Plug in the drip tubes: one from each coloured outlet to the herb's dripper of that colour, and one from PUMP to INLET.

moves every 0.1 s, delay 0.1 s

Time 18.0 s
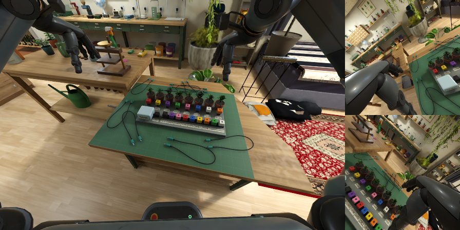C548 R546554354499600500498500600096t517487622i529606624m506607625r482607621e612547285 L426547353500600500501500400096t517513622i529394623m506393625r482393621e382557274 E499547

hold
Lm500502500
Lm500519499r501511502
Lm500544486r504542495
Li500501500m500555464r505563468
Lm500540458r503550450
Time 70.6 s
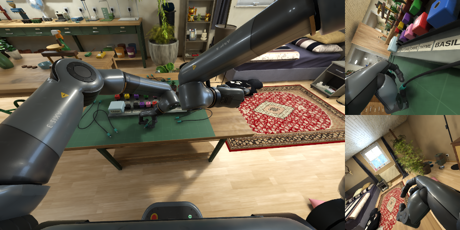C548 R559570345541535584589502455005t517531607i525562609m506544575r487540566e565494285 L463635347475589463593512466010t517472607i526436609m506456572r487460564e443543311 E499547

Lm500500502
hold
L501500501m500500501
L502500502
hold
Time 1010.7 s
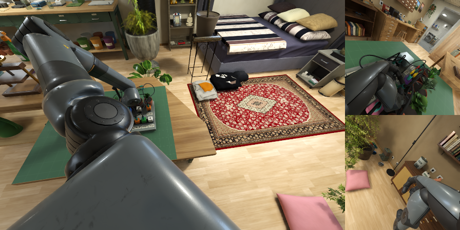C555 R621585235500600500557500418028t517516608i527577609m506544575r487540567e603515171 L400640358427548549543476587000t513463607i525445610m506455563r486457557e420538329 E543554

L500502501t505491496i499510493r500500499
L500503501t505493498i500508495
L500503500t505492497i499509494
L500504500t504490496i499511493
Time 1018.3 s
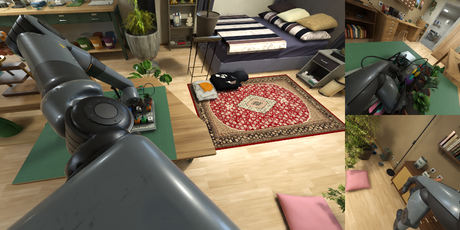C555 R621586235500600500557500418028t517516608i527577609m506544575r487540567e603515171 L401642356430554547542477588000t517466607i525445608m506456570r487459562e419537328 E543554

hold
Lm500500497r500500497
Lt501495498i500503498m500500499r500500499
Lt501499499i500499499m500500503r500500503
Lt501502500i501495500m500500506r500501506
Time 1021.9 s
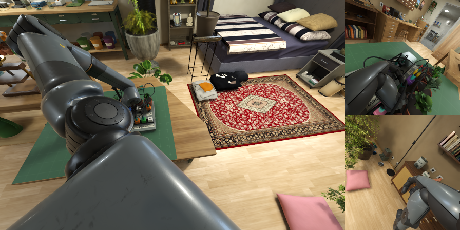C555 R621585235500600500557500418028t517516608i527577609m506544575r487540567e603515171 L402641356430554547541477588000t517465607i525443609m506456569r487460562e419537328 E543554

Lm500500497r500500497
Lt503485493i499515490m500500497
L499500501t505477487i499522484r500499498
L498500502t506473483i498525479m500499498
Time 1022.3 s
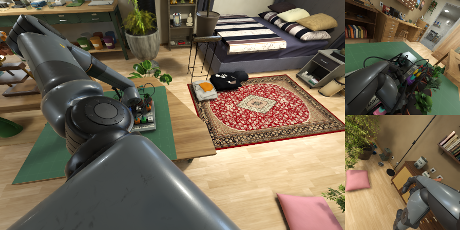C555 R621586235500600500557500418028t517516608i527577609m506544575r487540567e603515171 L402641356430554547542477588000t516465607i525443609m506456566r487459558e419537328 E543554

Li498526478m500499498r500499499
L499502500t507473483r500499499
L499505499t508473483r500499499
L499508498i498525478r500499499
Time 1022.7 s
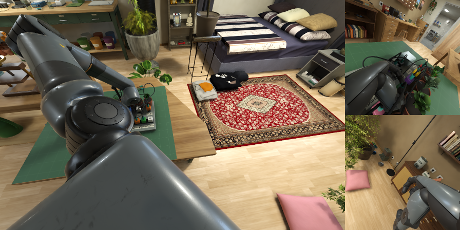C555 R621586235500600500557500418028t517516608i527577609m506544575r487540567e603515172 L401641357430553548542476588000t512463606i525445609m506455564r487458557e419537328 E543554

L499511497
L499513497
R498499502 L499515497
L499517497
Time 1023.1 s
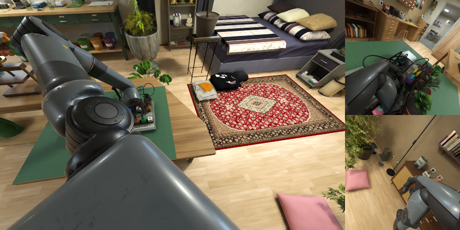C555 R621586235499600500557501418028t517516608i527577609m506544575r487540567e602515173 L400643357430553548542476588000t511464606i524447609m506455564r486457557e419539330 E543554

hold
hold
L498503503500500500500
hold
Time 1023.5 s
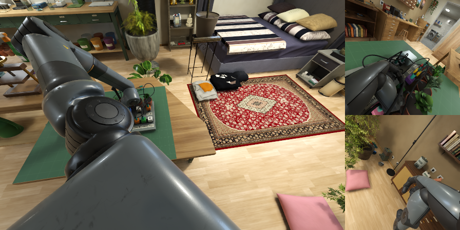C555 R621586235499600500557501418028t517516608i527577609m506544575r487540567e603515172 L400643357431554547541475588000t511464606i524448608m506455564r486457557e418538329 E543554

R498498502
Lt512473484i498522481
hold
hold
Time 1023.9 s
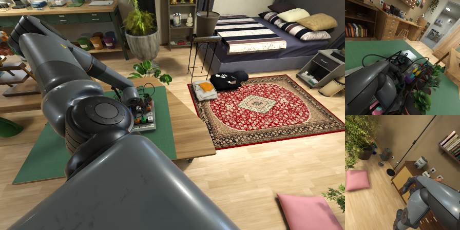C555 R621586235500600500557500418028t517516608i527577609m506544575r487540567e603515172 L401643357430554548541475588000t510463605i524448608m506455564r486457557e419538329 E543554

L498502500
hold
R499500501 L498501500
L499500500
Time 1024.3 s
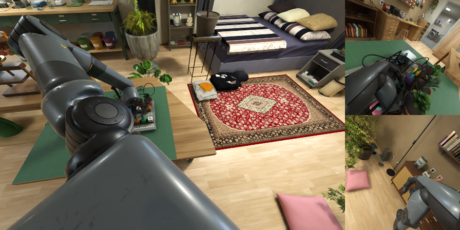C555 R621586235500600500557500418028t517516608i527577609m506544575r487540567e603515172 L401642357431554548541475588000t509463605i524448608m506455564r486457557e419538328 E543554

L499500500
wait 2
L497500499
L495500497
L495502496
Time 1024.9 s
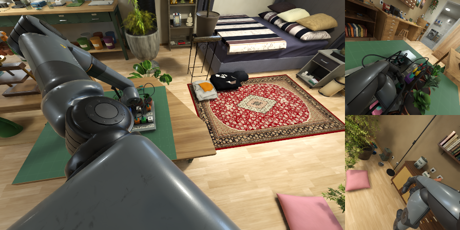C555 R621586235500600500557500418028t517516608i527577609m506544575r487540567e603514171 L401642357431554548541475588000t509462605i524448608m506455564r486457557e419538328 E543554

L495505496
L496507497
L496510497
L495512496
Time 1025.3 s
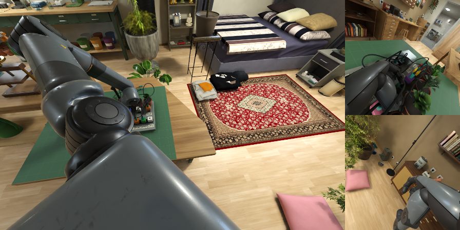C555 R621586235499600500557501418028t517516608i527577609m506544575r487540567e603514172 L400643357430553548541475588000t510463605i524448608m506455564r486457557e418538329 E543554

L495514497
L495514497
hold
L497513498
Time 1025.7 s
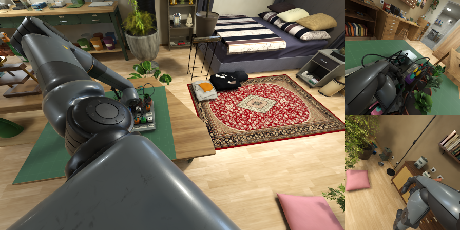C555 R621587235499600500557501418028t517516608i527577609m506544575r487540567e602515173 L399643357430553548541474588000t509465605i524450606m506455564r486457557e418539330 E543554

hold
hold
L497506499
L497498500
L497496501
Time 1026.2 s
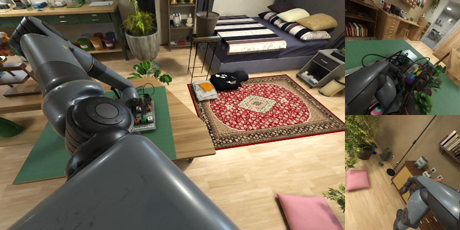C555 R621586235499600500557500418028t517516608i527577609m506544575r487540567e603515172 L400643357431554547540475588000t508464605i524450606m506455564r486457557e418538328 E543554

hold
L497497498500500502500
L497498498
Lt515473483i498521482m500500499
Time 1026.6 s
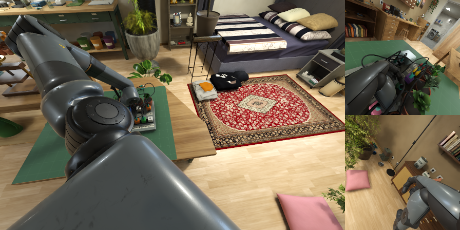C555 R621586235500600500557500418028t517516608i527577609m506544575r487540567e603514171 L401642357431554548541475588000t507462605i524450607m506455564r486457557e418537328 E543554

L497499499t514477487i499517486m500500501r500500501
L498500500t510489495i500505495m500501505r500501505
Lt510503502i501492501m500499508r500502508
L498500500499500500500t509507503i501489502m500500509r500500506
